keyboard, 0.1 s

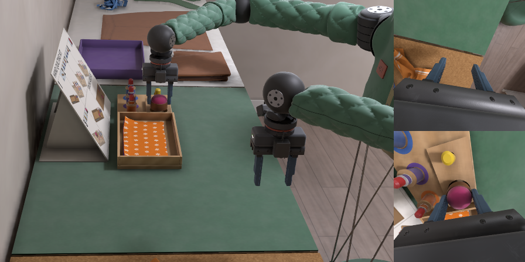R -74 828 1969, 0 100 0, 99 0 10, 54. L 211 710 1270, 0 100 0, 99 0 11, 59. Camera 891, 3 43 90, 100 -6 0

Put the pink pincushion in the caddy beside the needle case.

R> f1 x7
